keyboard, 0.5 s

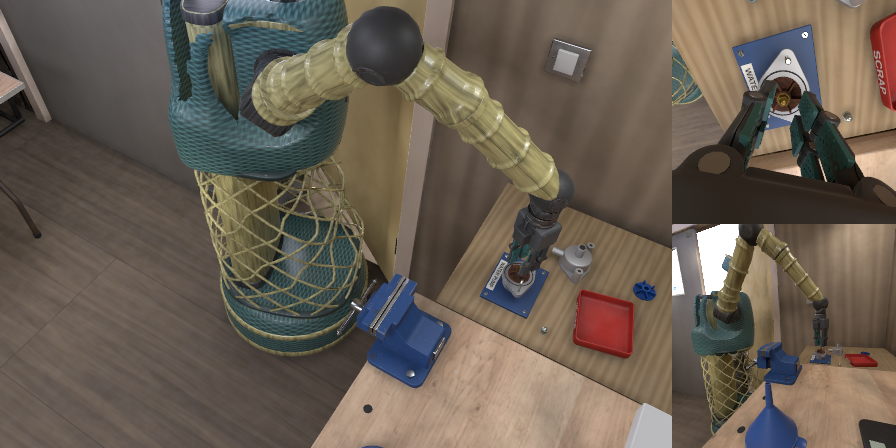R 422 1098 809, 1 100 0, 45 0 -89, 28. Base. Camera 1199, 0 77 64, 100 0 0

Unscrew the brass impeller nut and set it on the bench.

> a1 f23 s1 e7
